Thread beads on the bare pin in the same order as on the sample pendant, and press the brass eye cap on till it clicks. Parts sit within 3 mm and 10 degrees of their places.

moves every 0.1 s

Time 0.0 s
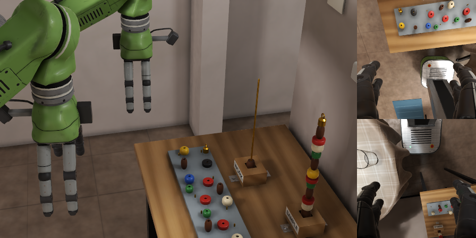C534 R454637413500600500491500600126t518426647i518574647m482574647r482426647e396602371 L477650506500600500509500400126t518574647i518426647m482426647r482574647e408608479

R499500500 L499499500
B500503500
R499499499 B502510500
L499500500 B504519500
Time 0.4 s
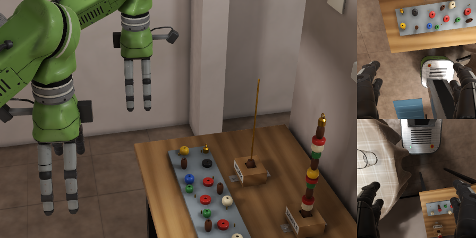C534 R455637415500600501491499600126t518426647i518574647m482574647r482426647e396602373 L477649508500600501509501400126t518574647i518426647m482426647r482574647e408608481

B505529500
B507538500
B508545500
B509550500
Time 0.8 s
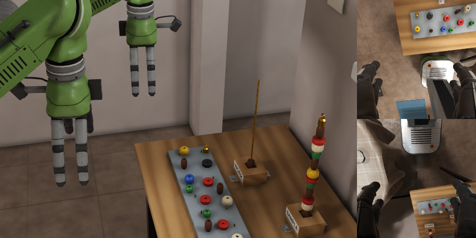C534 R456637434500600500491500600126t518426647i518574647m482574647r482426647e398602389 L479650527500600500509500400126t518574647i518426647m482426647r482574647e409608497

B510555500
B511558500
R499500500 B511559500
B511557500
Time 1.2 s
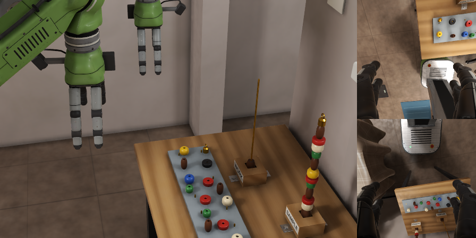C534 R459637459500600500491500600126t518426647i518574647m482574647r482426647e400602414 L481650552500600500509500400126t518574647i518426647m482426647r482574647e412608522

B510556500
B509553500
B508547500
B508540500
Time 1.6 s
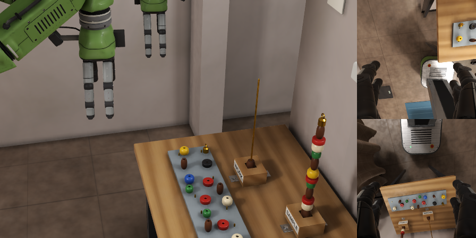C534 R461637483500600500491500600126t518426647i518574647m482574647r482426647e402602437 L483650575500600500509500400126t518574647i518426647m482426647r482574647e414608545

B506532500
B504523500
B502514500
hold
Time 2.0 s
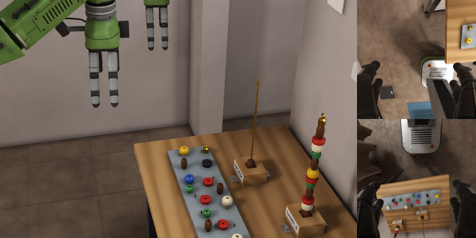C534 R462637491500600500491500600126t518426647i518574647m482574647r482426647e403602448 L484650584500600500509500400126t518574647i518426647m482426647r482574647e415607556

hold
hold
hold
hold
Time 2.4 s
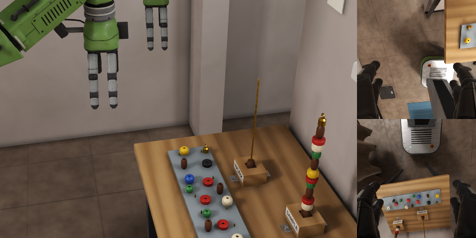C534 R461637490500600500491500600126t518426647i518574647m482574647r482426647e403602448 L484650583500600500509500400126t518574647i518426647m482426647r482574647e415608556

hold
hold
hold
hold
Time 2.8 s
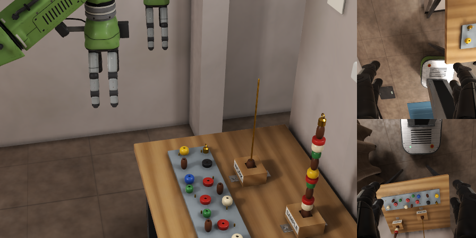C534 R462637491500600500491500600126t518426647i518574647m482574647r482426647e403602449 L484650584500600500509500400126t518574647i518426647m482426647r482574647e415608556

hold
hold
hold
hold
hold
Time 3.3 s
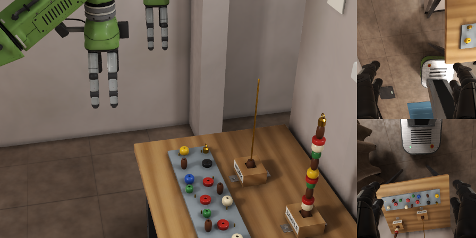C534 R462637490500600500491500600126t518426647i518574647m482574647r482426647e403602449 L484650583500600500509500400126t518574647i518426647m482426647r482574647e415608556

hold
hold
hold
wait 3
Re500499500 Le502506501
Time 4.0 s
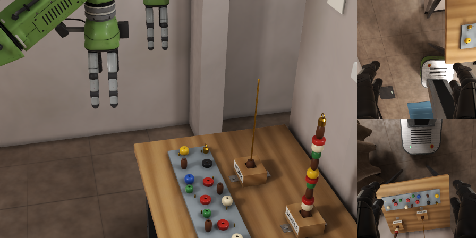C534 R462637490500600500491500600126t518426647i518574647m482574647r482426647e403602449 L484650583500600500509500400126t518574647i518426647m482426647r482574647e415608556

Rt500502500i500499500m500499500r500501500 L498500499
R503500498500501499500t500507500i500493500m500493500r500507500 L492506494500501500500
R508500497500503497500t500512500i500488500m500488500r500512500 L484512488500502500500
R516501495500506495500t500511500i500489500m500489500r500511500 L476519483500503500500
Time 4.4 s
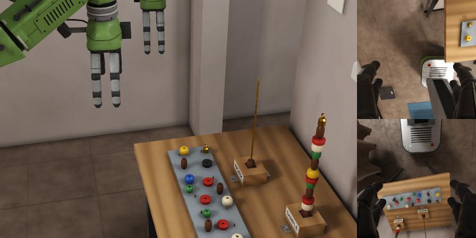C534 R464637490502600500493500600116t518434647i518566647m482566647r482434647e404603449 L481653581500600500507500400126t518574647i518426647m482426647r482574647e411611555

R523502493500509492500t500508499i500490499m500490499r500510499 L472522481500503500500
R528503492500511491500t500505500i500489500m500489500r500511500 L470526479500503500500
R531502491500512490500t500505500i500489500m500489500r500511500e508509505 L469528479500504500500e480506493
R499500500500500500500t500506500i500488500m500488500r500512500e500500500 L499500500500500500500e483504495
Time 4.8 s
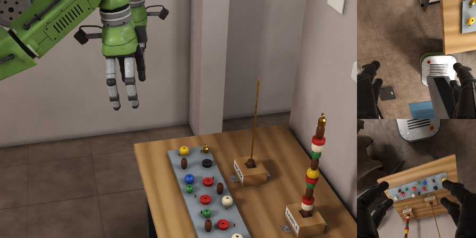C534 R476638487514599499509500600093t518443647i518552647m482552647r482448647e407608452 L468664572499600500502500400126t518574647i518426647m482426647r482574647e397616549

R485499504t500507500i500489496m500489496r500511496 Le514498505
Rt500508500i500489491m500489491r500512491
Rt500508500i500487485m500487485r500513485
Rt500509496i500488488m500488488r500511488
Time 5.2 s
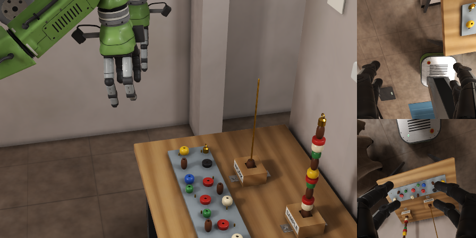C534 R473638488510599499504500600067t518453647i518536638m482536638r482464638e407608451 L472661574500600500504500400126t518574647i518426647m482426647r482574647e400615550

Rt500509492i500489493m500489493r500510493 L499499499
Rt500509489i500492498m500492498r500508498
Rt500512488i500496499m500496499r500504499
Rt500510492i500497500m500497500r500503500
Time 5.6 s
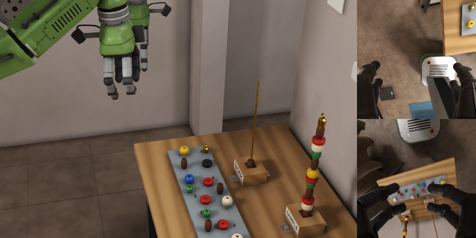C534 R472638488510599499504500600042t518467635i518525631m482525631r482475631e407608451 L472661574500600500504500400126t518574647i518426647m482426647r482574647e400615550

Rt500509496
Rt500497502i500496499m500496499r500504499
Rt500505497i500488495m500488495r500512495
R500499499500501499500t500502499i500500499m500500499r500501500 L499499500
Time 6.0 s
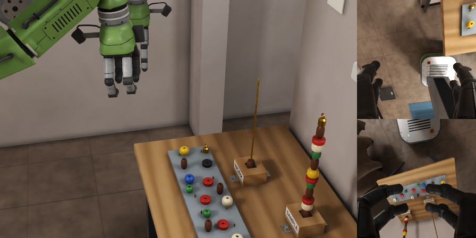C534 R473638488510599499504500600032t518472632i518520629m482520629r482480629e407608451 L472661574500600500504500400126t518574647i518426647m482426647r482574647e400615550

R505500498500502498500t500504498i500504501m500504501r500497501
R513501496500505496500r500494502
R521502494499508493500t500501500e507504503
R528502492498511491500e507502504
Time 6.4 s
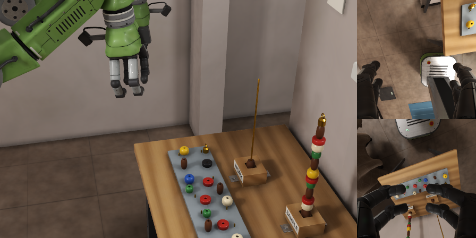C534 R478639486516599498512500599031t518476630i518523630m482523630r482477630e408610452 L472661574500600500504500400126t518574647i518426647m482426647r482574647e400615550

R532502492498512490500e509506506
R534503491498513489500
R534503491497513489500
R534502491497513489500
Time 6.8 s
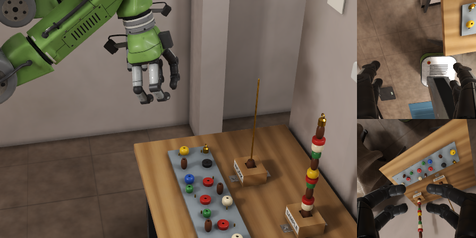C534 R494640483529595490531501595031t518476630i518524630m482524630r482477630e414613455 L472661574500600500504500400126t518574647i518426647m482426647r482574647e401616550

R534502491496513489500
R533503491495513489500
R533503492495513489500
R533502492495512489500
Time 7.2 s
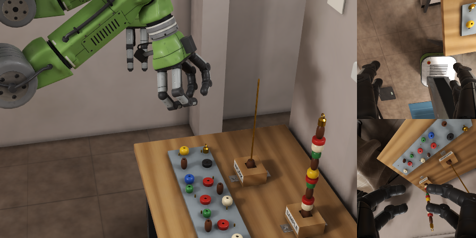C534 R509642479539589477549501587031t518476630i518524630m482524630r482477630e422616459 L472661574500600500504500400126t518574647i518426647m482426647r482574647e401616550

R533502492494512490500
R532503492494513490500
R531503493493512491500
R527502494494510492500
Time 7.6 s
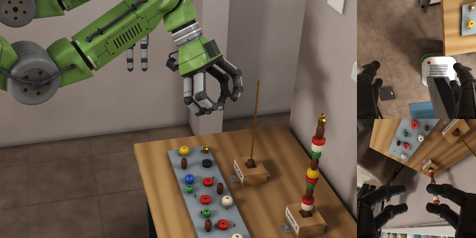C534 R524643475545581461565501576031t518476630i518524630m482524630r482477630e431617464 L472661574500600500504500400126t518574647i518426647m482426647r482574647e400616550

R520501495495508494500
R512500496497505496500
R505500498
R500500499
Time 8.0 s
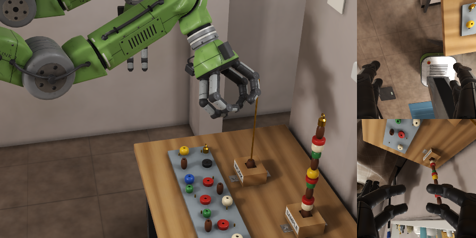C534 R531643474546576454571500571031t518476630i518524630m482524630r482477630e436616467 L472661574500600500504500400126t518574647i518426647m482426647r482574647e400616550

R499499499500500499500
hold
hold
hold
hold
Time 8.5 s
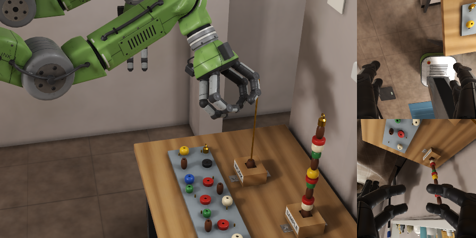C534 R531643473546575454571500571031t518476630i518524630m482524630r482477630e436616467 L472661574500600500504500400126t518574647i518426647m482426647r482574647e400616550

R498499499
hold
hold
hold
R499501500 L499500499
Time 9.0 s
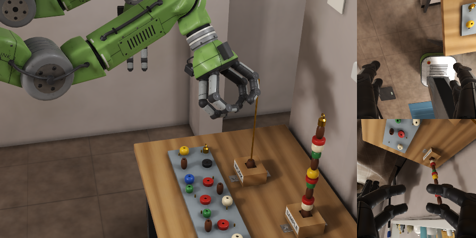C534 R531643473546575454571500571031t518476630i518524630m482524630r482477630e436616467 L472661574500600500504500400126t518574647i518426647m482426647r482574647e400616550

R499504500 L499503499
R499508499e500506500 L499508500e500507500
R499513499e500512500 L499514500e501513500
R499519499e500517500 L499519500e500517500
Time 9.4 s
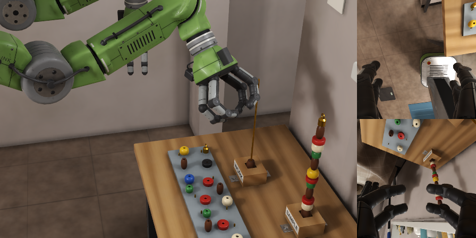C534 R531647473546576454571500571031t518476630i518524630m482524630r482477630e436619467 L472665574500600500504500400126t518574647i518426647m482426647r482574647e400619550

R499522500e500519500 L499522499e500519500
R499521500e500520500 L499521499e500520500
R499519499e500519500 L499519499e500520500
R499517499e501518500 L499517500e501519500
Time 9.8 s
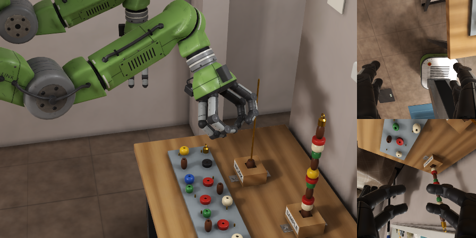C534 R531657473546576454571500571031t518476630i518524630m482524630r482477630e435628467 L472674574500600500504500400126t518574647i518426647m482426647r482574647e400627550

R499517499e501518500 L499517500e501519500
R499517500e501519501 L499517499e501519500
R499519499e501520500 L499519499e500519500
R499519499e501519500 L499519500e500519500
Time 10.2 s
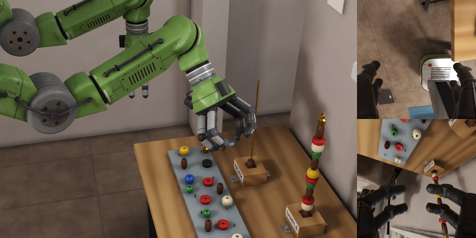C534 R531665473546576454571500571031t518476630i518524630m482524630r482477630e436636467 L472682574500600500504500400126t518574647i518426647m482426647r482574647e400636550

R499518499e501518500 L499518500e501519500
R499517500e501518501 L500517499e501518500
R499518500e501519501 L500518499e500518500
R499518500e501519500 L499518500e500519500
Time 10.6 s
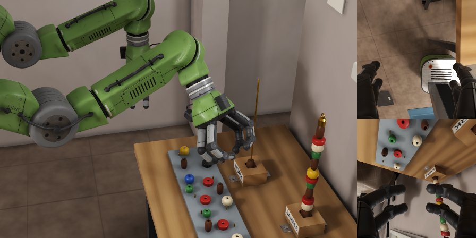C534 R531673473546576454571500571031t518476630i518524630m482524630r482477630e436644467 L472691574500600500504500400126t518574647i518426647m482426647r482574647e400644550

R499519499e501519500 L498519500e500520500
R499519499e501519500 L499519499e500520500
R499519499e501519500 L499519499e501519500
R499517500e501518501 L500517500e501518500
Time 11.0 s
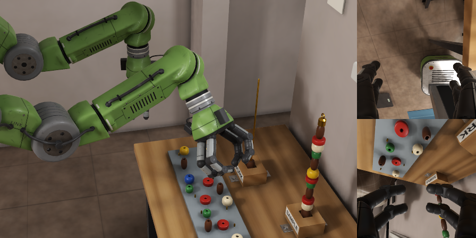C534 R530682473546576454571500571031t518476630i518524630m482524630r482477630e435653467 L472699574500600500504500400126t518574647i518426647m482426647r482574647e400653550

R499517500e501518501 L499517500e501518500
R499518499e501518500 L499518500e500519500
R499518499e501518500 L499518499e500519500
R499515500e501517501 L500515499e501517500
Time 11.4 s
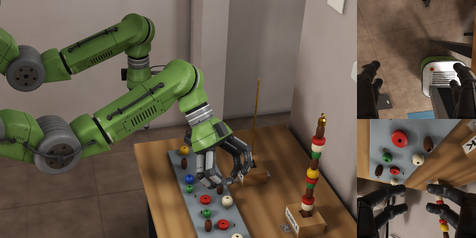C534 R530690473546576454571500571031t518476630i518524630m482524630r482477630e435661467 L472707574500600500504500400126t518574647i518426647m482426647r482574647e400661550

R499512500e502516501 L499512499e501515500
R499507499e502511501 L499507500e501511500
R499502499
hold
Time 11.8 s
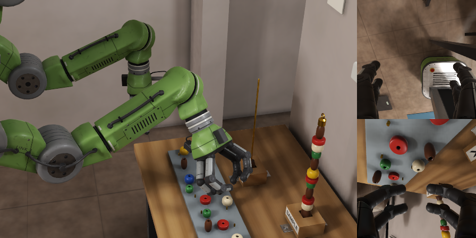C534 R530693473546575454571500571031t518476630i518524630m482524630r482477630e436666467 L472711574500600500504500400126t518574647i518426647m482426647r482574647e400665550

hold
hold
R501507500
R502514501
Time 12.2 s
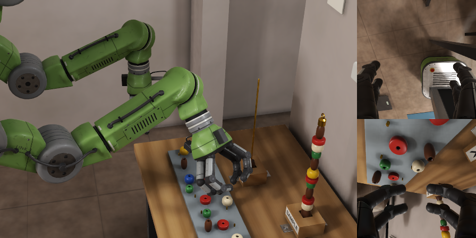C534 R531694473546576454571500571031t518476630i518524630m482524630r482477630e436666467 L472711574500600500504500400126t518574647i518426647m482426647r482574647e400665550

R502520501
R502523501
R500520500
R499513500 L499499499
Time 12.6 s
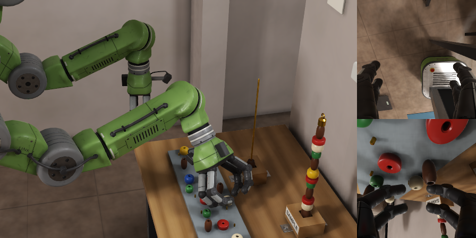C534 R532703474546575453571500570031t518476630i518524630m482524630r482477630e436668467 L472711574500600500504500400126t518574647i518426647m482426647r482574647e400665550

R499507500
hold
hold
hold
Rt500506500i500495500m500495500r500505500
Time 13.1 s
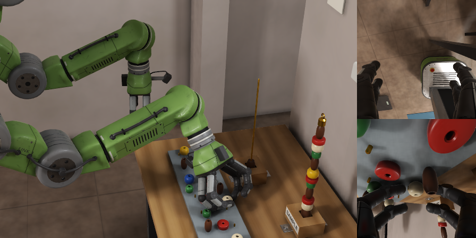C534 R532705474546576454571500571031t518476630i518524630m482524630r482477630e435669467 L472711574500600500504500400126t518574647i518426647m482426647r482574647e400665550

Ri500489500m500489500r500511500
Rt500505500
Rt500503500i500495500m500495500r500505500
Rt500500499i500497498m500498499r500502499
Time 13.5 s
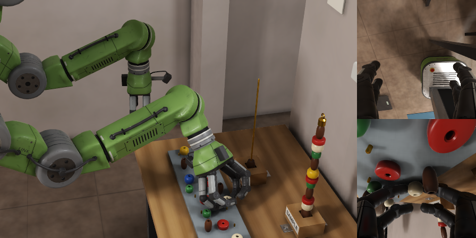C534 R532705474546576454571500571020t518481631i518517631m482514630r482486630e435669467 L472711574500600500504500400126t518574647i518426647m482426647r482574647e400665550

Rt500506496i500489494m500492495r500508495
Rt500511493i500482489m500485490r500515490
Rt500512493i500481488m500485490r500515490
R499495500t500515493i500479488m500487494r500512494
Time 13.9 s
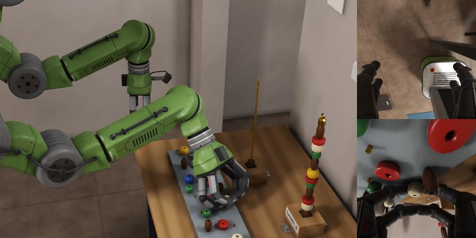C534 R532705474546576454571500571017t518482629i518515629m482507625r482494625e435669467 L472711574500600500504500400126t518574647i518426647m482426647r482574647e400665550

R499488500m500488494
R499477503500498500500i500479489r500512494
R500464509500494500500t500513493i500480490m500489494r500511494
R499456515500489500500t500511494i500482491m500492495r500509495
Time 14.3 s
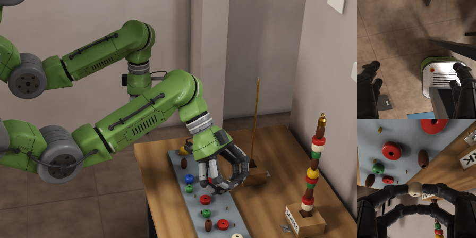C534 R532693477550575457566500575017t518482631i518516631m482506627r482494627e436667467 L472711574500600500504500400126t518574647i518426647m482426647r482574647e400665550

R499453521500485500500t500510495i500484492m500494496r500506496
R499452525500484500500t500508495i500486493m500495497r500505497
R499452526500483501500t500507496i500487494m500497498r500503498
R499453525500483501500i500488495m500498499r500502499
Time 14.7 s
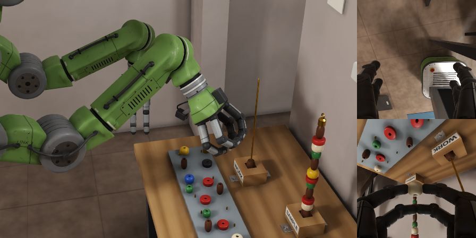C534 R532672488558576471545500589018t518482631i518516631m482506627r482494627e437661470 L472711574500600500504500400126t518574647i518426647m482426647r482574647e400665550

R499454525500483500500t500507497i500489495
R498461521500486500500
R498472514500490500500t500506497i500489495m500499499r500501499
R499484508500494500500i500490495
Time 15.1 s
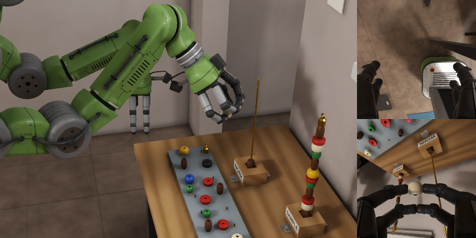C534 R531657497563576482527501596018t518481631i518516631m482507627r482494627e439655473 L472711574500600500504500400126t518574647i518426647m482426647r482574647e400665550

R500493503
Re498497499
Ri500489495
hold
hold
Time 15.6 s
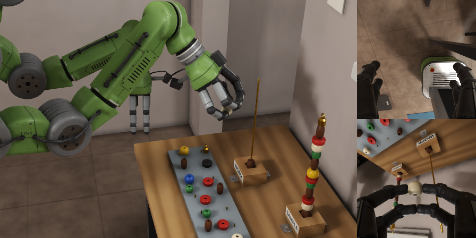C534 R532657497563576482526500596018t518481631i518516631m482507627r482493627e440654473 L472711574500600500504500400126t518574647i518426647m482426647r482574647e400665550

R500493503
R503485507t500507497m500498499r500502499
R506473512
R508465515
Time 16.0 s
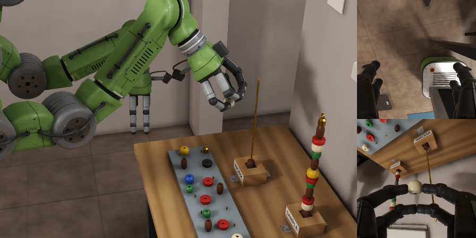C534 R533650500563576482526501596018t518481631i518516631m482507627r482494627e443649476 L472711574500600500504500400126t518574647i518426647m482426647r482574647e400665550

R512463516
R518465514
R524475506501499499500
R527487499
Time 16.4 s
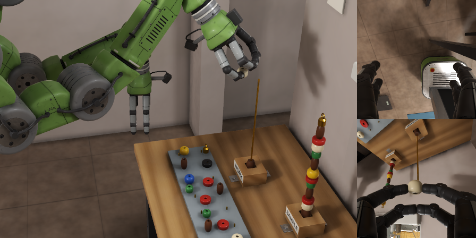C534 R541636506563576483526500596018t518481631i518516631m482507627r482494627e452637483 L472711574500600500504500400126t518574647i518426647m482426647r482574647e400665550

R524496495
R518500494
R509501496
hold
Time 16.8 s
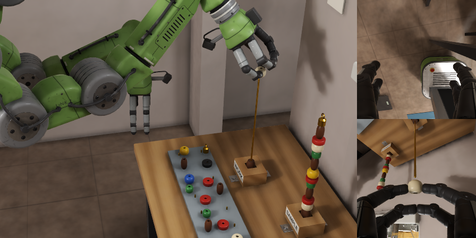C534 R550636505563576483526500597018t518481631i518516631m482507627r482494627e458635483 L472711574500600500504500400126t518574647i518426647m482426647r482574647e400665550

hold
hold
hold
R500504498
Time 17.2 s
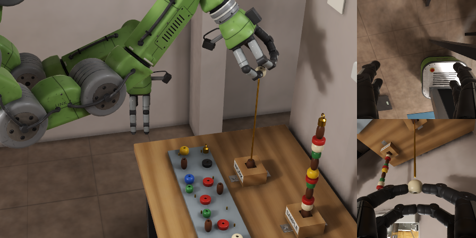C534 R549636505563575483526500597018t518481631i518516631m482507627r482494627e458635483 L472711574500600500504500400126t518574647i518426647m482426647r482574647e400665550

R500507498
R499507499e497501498 Le501501500
R499506499
hold
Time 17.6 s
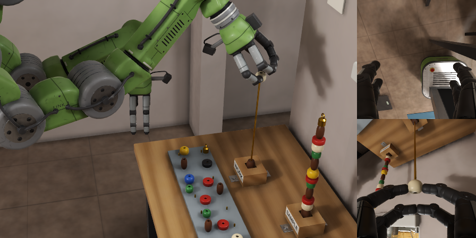C534 R550639505563576483526500597018t518481631i518516631m482507627r482494627e456636482 L472711574500600500504500400126t518574647i518426647m482426647r482574647e400665550

R499500499
hold
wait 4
R499498499
hold
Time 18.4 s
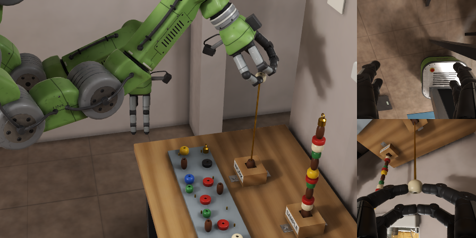C534 R550639505563575483526500597018t518481631i518516631m482507627r482494627e456636482 L472711574500600500504500400126t518574647i518426647m482426647r482574647e400665550

hold
hold
R499507499
R499516499
R498526499
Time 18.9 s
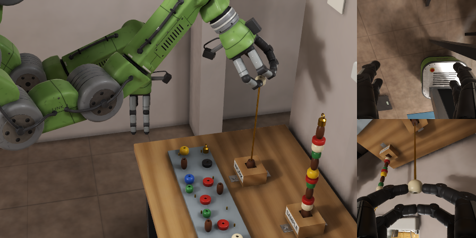C534 R550642505563575483526500597018t518481631i518516631m482507627r482494627e456639482 L472711574500600500504500400126t518574647i518426647m482426647r482574647e400665550

R498534499
R499538499
R499539499
R499539499500500500500
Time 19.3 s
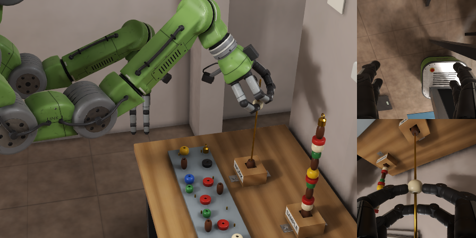C534 R550659505563576483526500597018t518481631i518516631m482507627r482494627e452648479 L472711574500600500504500400126t518574647i518426647m482426647r482574647e400665550

R499538499
R499538499
R498539500
R499539499
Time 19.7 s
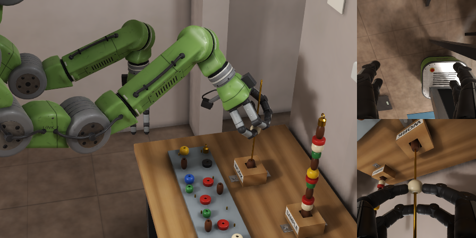C534 R550676505563576483526500597018t518481631i518516631m482507627r482494627e449656477 L472711574500600500504500400126t518574647i518426647m482426647r482574647e400665550

R499538499
R499535499
R498529500
R498520500
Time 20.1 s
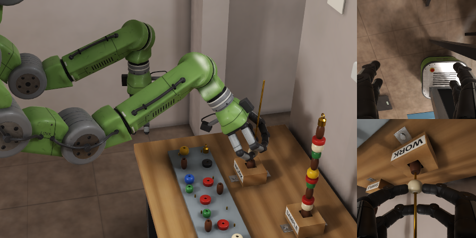C534 R550691505563576483526500597018t518481631i518516631m482507627r482494627e446661476 L472711574500600500504500400126t518574647i518426647m482426647r482574647e400665550

R499511499
R499504499
hold
hold
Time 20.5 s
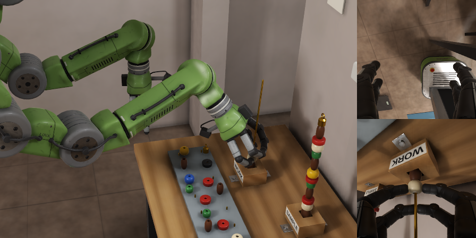C534 R549694505563576483526500597018t518481631i518516631m482507627r482494627e445662475 L472711574500600500504500400126t518574647i518426647m482426647r482574647e400665550

hold
R500500499t500505498i500492496m500499500r500501500
Rt500502499i500497499
Rt500499500i500501500m500501500r500499500
